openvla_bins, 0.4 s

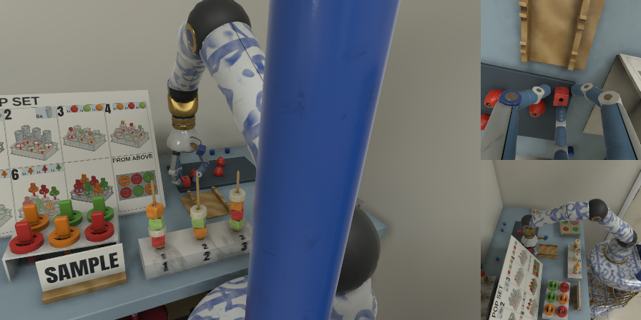R -151 50 890, -4 91 40, -99 0 -11, 38, tips 0 -27 146, 23 14 146, -24 14 147. Base. Camera 438, 5 -92 -40

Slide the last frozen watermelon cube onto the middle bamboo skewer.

128 128 128 128 128 128 43 128 135 128 123 125 128 134 125 128 128 128 128
